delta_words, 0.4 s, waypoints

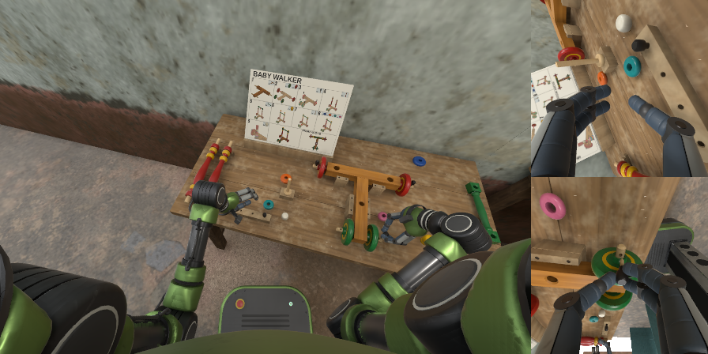R 408 715 233, -28 96 0, 0 0 -100, 6, tips 0 -11 146, 12 13 147, -12 11 146. L -57 744 373, 64 62 45, -56 78 -27, 23, tips 0 21 145, 12 -19 147, -12 -19 147. Base. Head 0 57. Camera 841, 0 84 54, 100 0 0

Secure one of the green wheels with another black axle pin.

R right 0 close 6t500506498i500494497m500496498 L right 15 down 1 near 13 tipaway 12 cw 19 tipleft 18 open 1t500499500i500500500m500500500 B500500500
